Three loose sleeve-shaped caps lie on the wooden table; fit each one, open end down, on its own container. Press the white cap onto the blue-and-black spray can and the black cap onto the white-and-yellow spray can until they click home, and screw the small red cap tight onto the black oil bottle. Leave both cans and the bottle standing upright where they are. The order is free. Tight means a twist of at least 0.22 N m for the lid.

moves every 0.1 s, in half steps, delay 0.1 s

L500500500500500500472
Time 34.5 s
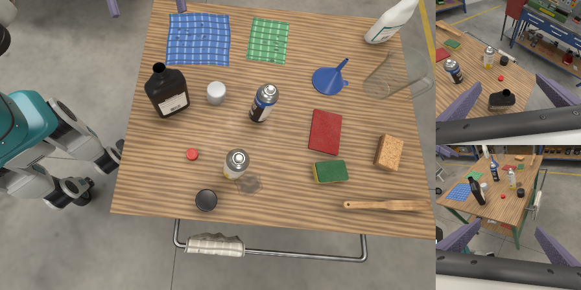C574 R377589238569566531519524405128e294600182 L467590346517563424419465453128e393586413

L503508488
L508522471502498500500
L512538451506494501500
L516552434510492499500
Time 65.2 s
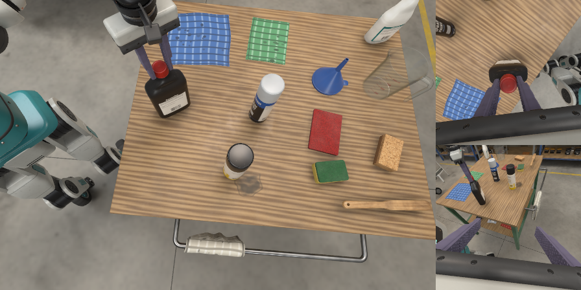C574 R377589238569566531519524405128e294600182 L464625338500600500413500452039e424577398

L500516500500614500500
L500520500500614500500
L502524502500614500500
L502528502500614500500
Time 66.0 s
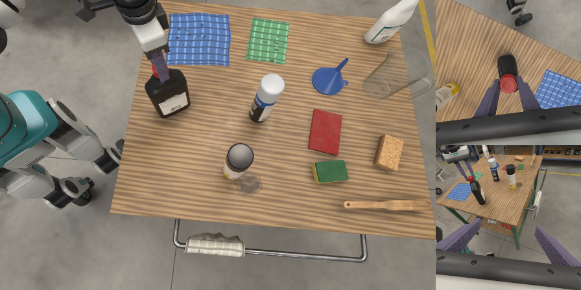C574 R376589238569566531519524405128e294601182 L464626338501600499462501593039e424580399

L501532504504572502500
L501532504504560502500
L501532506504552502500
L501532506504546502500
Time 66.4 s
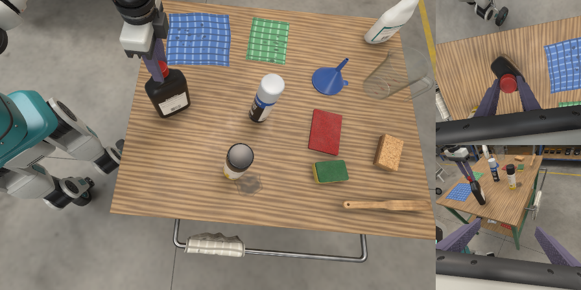C574 R376589238569566531519524405128e294601182 L464626338501600499516501599039e425581399

L501530504504540502500
L504530502502532502500
L504530502502520502500
hold
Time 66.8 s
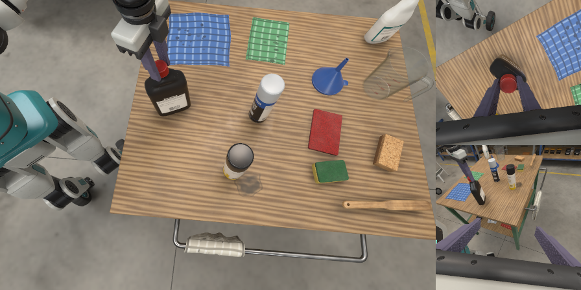C574 R376589238569566531519524405128e294601182 L464626338501600499542500591039e425581399

hold
L500516498502502502500
L499504496502500502533
L496500498
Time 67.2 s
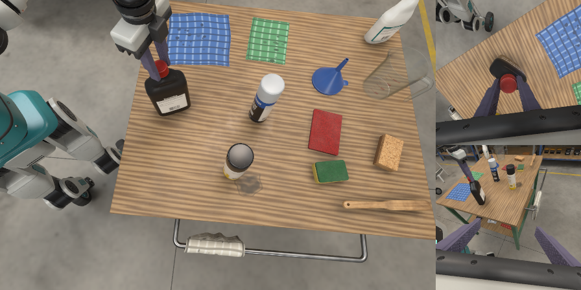C574 R376589238569566531519524405128e294601182 L464626338501600500544500590039e425581398

L496500498
L496500500500500500500
L500500500
hold
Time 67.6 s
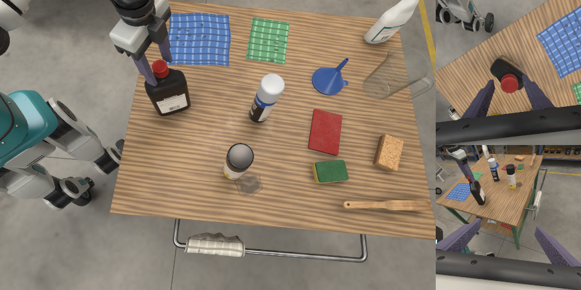C574 R377589238569566531519524405128e294600182 L464626338500600500544500590072e425581398

L500498500
L500482500500502500500e500490498
L500460500500504496500e500482496
L494440499502504486500e492474501
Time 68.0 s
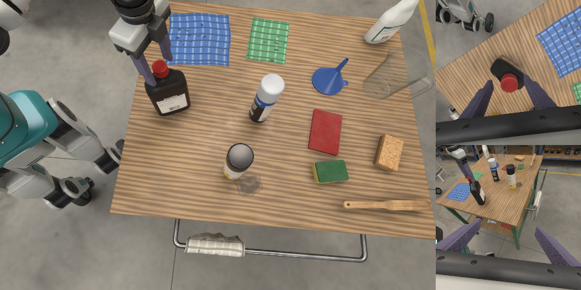C574 R377589238569566531519524405128e294600182 L464624338501600500544500590072e426581398

L490430501501500476500e477466509
L486438500499500472500e462460515
L482452498500500470500e449456520
L480466498500500470500e441460521
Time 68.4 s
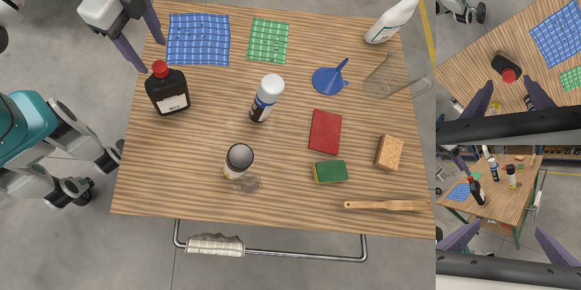C574 R377589238569566531519524405128e294600182 L462610338516599501545492589072e421573400

L482476500499500472500e439466521
L486484500501500478500e449476518
L490492501500500484500e462484511
L494498499499500492500e479494505
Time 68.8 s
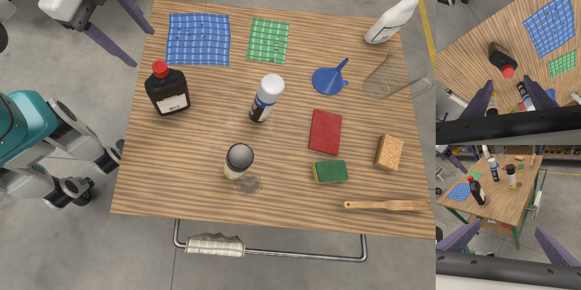C574 R377589238569566531519524405128e294600182 L458604338537593501542482589072e409566404

Le492498501
hold
hold
hold
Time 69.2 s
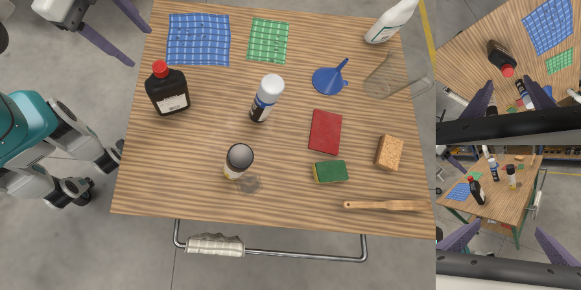C574 R377589238569566531519524405128e294600182 L457604338540591501541481589072e406565404

L500500500
hold
hold
hold
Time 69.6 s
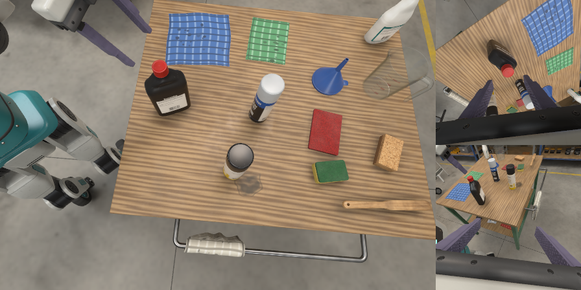C574 R377589238569566531519524405128e294600182 L457604338540592501541481589072e406565404

hold
hold
hold
hold
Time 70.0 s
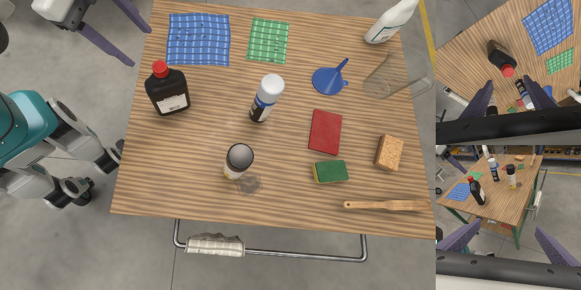C574 R377589238569566531519524405128e294600182 L457604338540592501541481589072e406565404

done
